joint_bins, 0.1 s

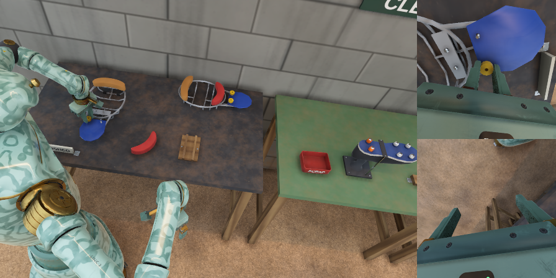R joints 50 84 -44 128 124 -113 79, 339 -378 206, 0 1 -100, -1 100 1, 110. L joints 66 67 -85 127 96 -95 -162, 341 284 81, -1 0 -100, -95 -30 1, 23. Torso joints 364. Base. Camera 112 -686 1218, 43 40 -81, 78 -62 11

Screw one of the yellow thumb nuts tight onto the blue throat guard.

128 128 128 128 128 128 128 255 128 128 128 128 128 128 128 3 128 128 128 128
